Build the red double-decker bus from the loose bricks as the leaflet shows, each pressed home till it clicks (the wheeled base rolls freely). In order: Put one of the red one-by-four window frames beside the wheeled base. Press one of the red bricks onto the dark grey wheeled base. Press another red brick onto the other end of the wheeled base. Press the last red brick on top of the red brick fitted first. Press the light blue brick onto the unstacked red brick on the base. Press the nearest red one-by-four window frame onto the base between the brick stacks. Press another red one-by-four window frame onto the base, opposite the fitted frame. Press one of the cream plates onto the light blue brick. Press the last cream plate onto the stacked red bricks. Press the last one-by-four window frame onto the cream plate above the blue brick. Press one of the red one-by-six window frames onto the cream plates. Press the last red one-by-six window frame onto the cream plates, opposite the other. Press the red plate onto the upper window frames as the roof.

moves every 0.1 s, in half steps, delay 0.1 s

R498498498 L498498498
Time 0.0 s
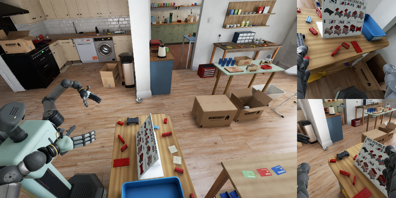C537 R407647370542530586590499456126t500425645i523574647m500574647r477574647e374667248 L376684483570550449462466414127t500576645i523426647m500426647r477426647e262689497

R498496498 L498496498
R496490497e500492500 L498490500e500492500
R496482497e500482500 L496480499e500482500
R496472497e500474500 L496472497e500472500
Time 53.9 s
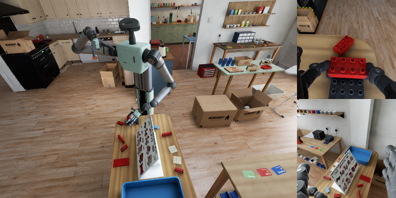C537 R416578501556530422419499442126t500425645i523574647m500574647r477574647e324598589 L444755502419558490490503599057t500540645i523419644m500466646r477418644e558684551

L498506502500500502500
L496512501
L496510501
L498506502
L500504502
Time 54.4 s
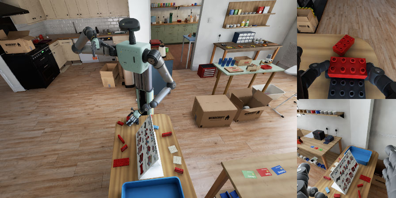C537 R416578501556530422419499442126t500425645i523574647m500574647r477574647e324598589 L443757502418557490490503599057t500540645i523419644m500466646r477418644e556685551

L502504502
L502504502
L502506502
hold
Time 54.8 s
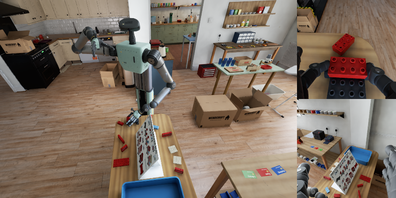C537 R416578501556530422419499442126t500425645i523574647m500574647r477574647e324598589 L443758502418557490490503599057t500540645i523419644m500466646r477418644e556685551

hold
L504508503
L506514503502500500500
L506520503
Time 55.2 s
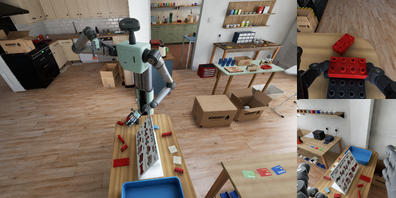C537 R416578502556530422419499442126t500425645i523574647m500574647r477574647e324598589 L443758502418557490490503599057t500540645i523419644m500466646r477418644e556686551

L506524503
L507528503503500496500
L507528503
L509528504503500496500
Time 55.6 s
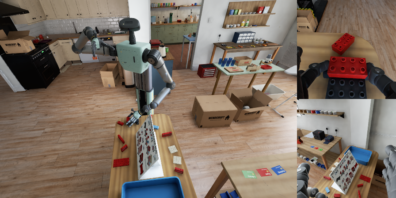C537 R416578502556530422419499442126t500425645i523574647m500574647r477574647e324598589 L443759502417555491490502600057t500540645i523419644m500466646r477418644e555686551

L509526504
L507520503
L506514503501500494500
L504506503499500496500
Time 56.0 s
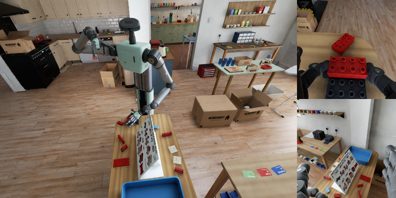C537 R416578502556530422419499442126t500425645i523574647m500574647r477574647e324598589 L443759502417555491490501600057t500540645i523419644m500466646r477418644e555686550

L502502502
L502502500
hold
L504502501
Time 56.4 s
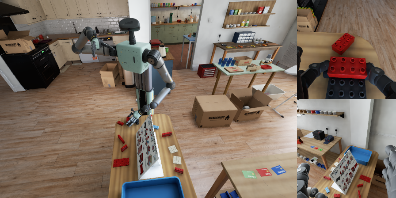C537 R416578501556530422419499442126t500425645i523574647m500574647r477574647e324598589 L443759502418556491490502600057t500540645i523419644m500466646r477418644e555686551

hold
hold
hold
hold
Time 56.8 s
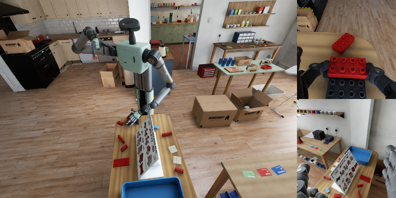C537 R416578501556530422419499442126t500425645i523574647m500574647r477574647e324598589 L443759502418556491490502599057t500540645i523419644m500466646r477418644e555686551

Ri500505498r500505498
Ri500514493r500514493
Ri500523487r500523487
hold
Ri500513491r500513491
Ri500510492r500510492
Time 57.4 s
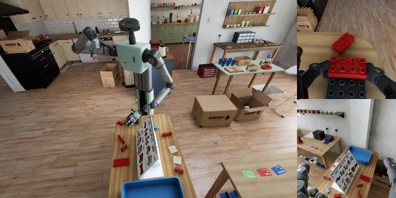C537 R416578501556530422419499442126t500425645i523593637m500574647r477593637e324598589 L443759502418556491490502599057t500540645i523419644m500466646r477418644e555686551

hold
hold
Rt500502500m500499500 Lt500477495m500533489
Rt500505500m500495500 Lt500492499m500512498
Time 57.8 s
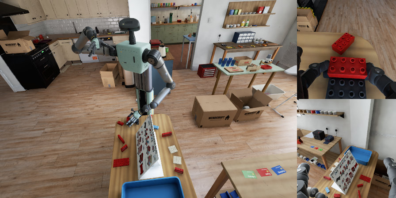C537 R416578501556530422419499442126t500424645i523602629m500574647r477602629e324598589 L443759502418556491490502599057t500540645i523419644m500466646r477418644e555686551

Rt500508500m500492500 L502500500t500501500m500500501
Rt500510500m500490500
Rt500511500m500489500 Lt500501500m500499500
Rt500509500m500489500
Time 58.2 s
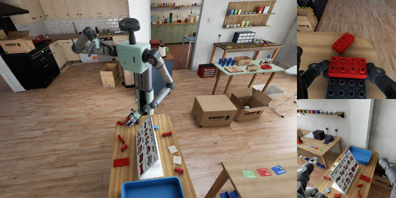C537 R416578501556530422419499442113t500433645i523603629m500564647r477603629e324598589 L443759502418556491490502599062t500542645i523419644m500463647r477418644e555686551

Rt500507499m500489499 Lt500502500m500498499
Rt500506499m500490499 Lt500506500i500493496m500492500r500493496
Rt500506500m500496500 Lt500511500i500488493m500488500r500488493
Rt500507500m500496500 Li500484490r500485490
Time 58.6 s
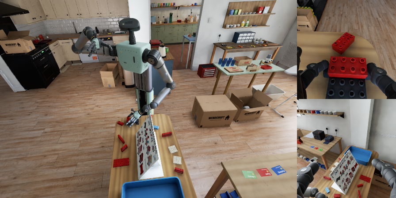C537 R416578501556530422419499442092t500442645i523603629m500551646r477603629e324598589 L443759502418557491490502600069t500545645i523416643m500459647r477416643e555686551

Rt500502500 Lt500505500i500487490m500494500r500487490
Rt500504501i500498502m500485500r500498502 Lt500501500i500491493r500491493
Rt500498500i500501500m500499500r500501500 Lt500499500i500493494r500493494
Rt500502500
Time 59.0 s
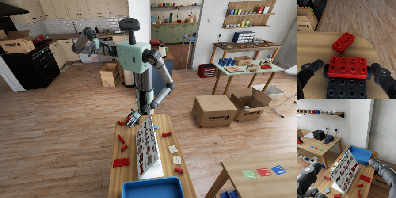C537 R416578501556530422419499442081t500446646i523602630m500544647r477602630e324598589 L443759502418556491490502600083t500552645i523403634m500452647r477403634e555686551

Rt500503499i500500499m500501500r500500499 Lt500499500
Rt500504499m500503500 Li500496496r500496496
Ri500501499r500501499 L502498502
L502496502
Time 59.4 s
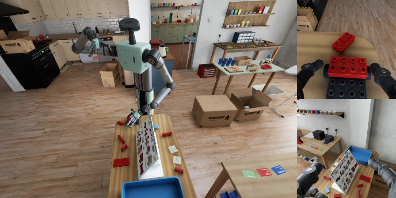C537 R416578501556530422419499442080t500448645i523599632m500546647r477599632e324598589 L443759502418556491490502600082t500551645i523400632m500451647r477401633e555686551

Ri500502498r500502498 L502494502i500496496
Ri500504497r500504497 L500492502
L500486502
L502468502
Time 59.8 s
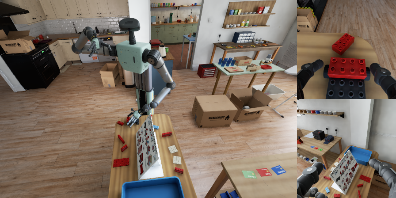C537 R416578501556530422419499442081t500449645i523601631m500548647r477601631e324598589 L443758502418556491490502600082t500551645i523400632m500451647r477402633e556686551

Ri500501499r500501499 L506450503
L523432508500494500500
L542422514500486500500
L566434519500480500500
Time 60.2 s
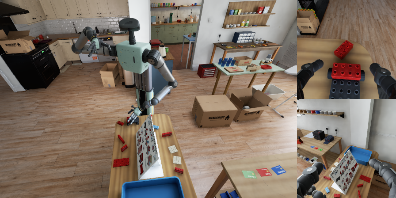C537 R416578501556530422419499442081t500449645i523603629m500548647r477603629e324598589 L446746502419557488487502599082t500551645i523400632m500451647r477402633e561682553

L584454520500476500500
L593474522500474502500
L597484523500472502500e548426579
L597494523500472502500
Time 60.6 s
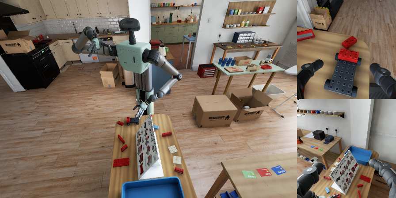C537 R417578502556530422419499442081t500449645i523603629m500548647r477603629e324598589 L465737506422557474469502595082t500551645i523400632m500451647r477402633e574669568

L598500521498472500500
L596506521498472500500
L595512523500472500500
L590520519500476500500e479466579
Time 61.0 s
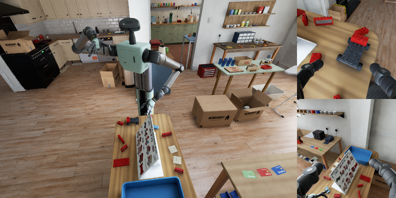C537 R416578501556530422419499442081t500449645i523603629m500548647r477603629e324598589 L487737511430557458450503587082t500551645i523400632m500451647r477402633e580654584

L581526516498480500500e433498605
L565534513500484500500e424516589
L540538512500490500500e456518538
L519530506500494500500
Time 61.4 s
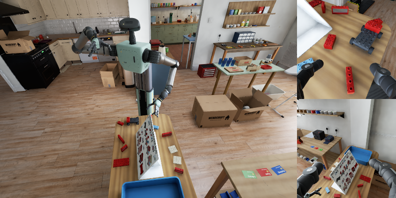C537 R416578502556530422419499442081t500449645i523603629m500548647r477603629e324598589 L503744514436557448438503579082t500551645i523400632m500451647r477402633e570651603

L506514499
L502504498
hold
hold
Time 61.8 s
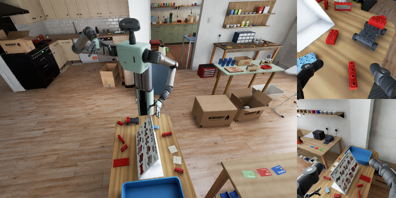C537 R416578501556530422419499442081t500449645i523603629m500548647r477603629e324598589 L504747514437557447437503578082t500551645i523400632m500451647r477402633e567653604

hold
hold
R501498504 L500498502
hold
R503498505 L500500502
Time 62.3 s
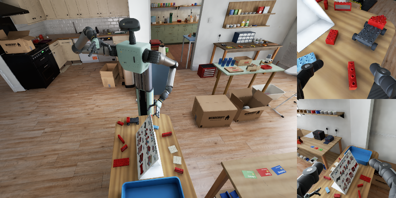C537 R416578502556530422419499442081t500449645i523603629m500548647r477603629e324598589 L504747514437557447437503578082t500551645i523400632m500451647r477402633e568653604

hold
hold
hold
R500500500500500498500
R500500498503500494500
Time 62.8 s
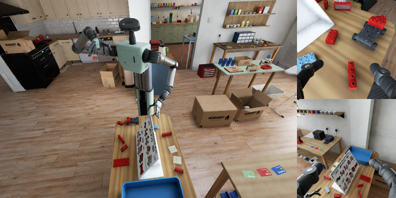C537 R417577502556530422419499442081t500449645i523603629m500548647r477603629e324598589 L504747514437557447437503578082t500551645i523400632m500451647r477402633e567653604

R503502496506502491500
R503504493509504487500
R504508489512504482500
R505510485515506476500
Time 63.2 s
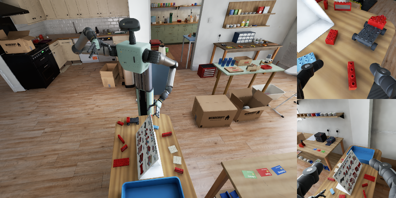C537 R417578500556529423418509444081t500449645i523603629m500548647r477603629e324599588 L504747514437557447437503578082t500551645i523400632m500451647r477402633e567653604

R506512481517506473500
R506514479521508467500
R507516475523508464500
R507518473526510460500
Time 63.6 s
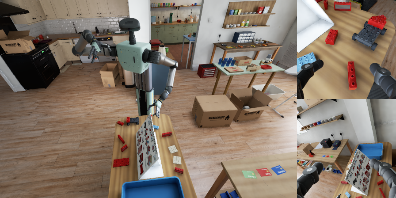C537 R418582495559527424420535451081t500449645i523603629m500548647r477603629e325603585 L504747514437557447437503578082t500551645i523400632m500451647r477402633e567653604

R506522471531512457500e501524484
R506528467534512452500e503530484
R507530465535512448500e504536480
R507534463537514446500e508540477
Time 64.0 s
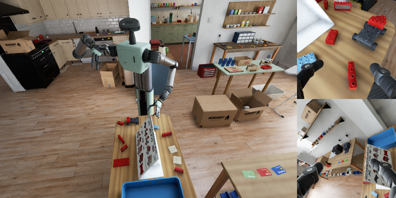C537 R419587488561525425435570470081t500449645i523603629m500548647r477603629e326608581 L504747514437557447437503578082t500551645i523400632m500451647r477402633e567653604

R506538460542516443500e508540481 L502498502
R506544460544516439500e510546482
R508548459547516436500e512546482
R508554459549518434500
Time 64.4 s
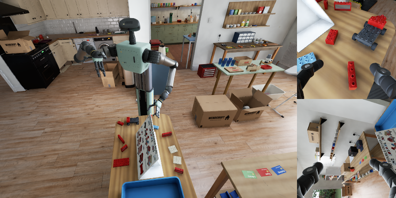C537 R420596479563521425472596503081t500449645i523603629m500548647r477603629e328617576 L504747514437557447437503578082t500551645i523400632m500451647r477402633e567653604

R508558459552520431500
R508566459554520429500e520558483
R508570459554522429500e518558489
R510576461557524427500e523558488
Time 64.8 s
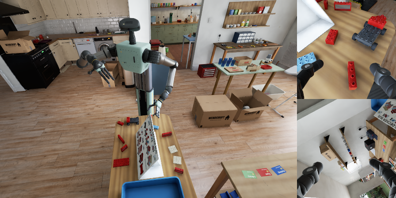C537 R422608470562519424518591538081t500449645i523603629m500548647r477603629e331629572 L504747514437557447437503578082t500551645i523400632m500451647r477402633e567653604

R511582463559524426500e527560489
R512588468560524424500e527564495
R514590472558526424500e529564499
R515598474560528422500e532564502
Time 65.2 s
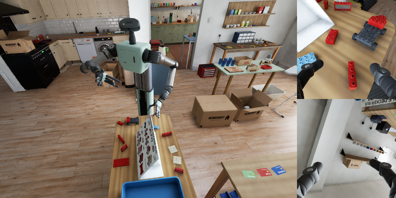C537 R424629461558519421571534561081t500449645i523603629m500548647r477603629e337642570 L504747514437557447437503578082t500551645i523400632m500451647r477402633e567653604

R516600479560528422500e536564503
R519604485560528424500e537562507
R522606492560530424500e539560510
R523606496557532426500e540558512
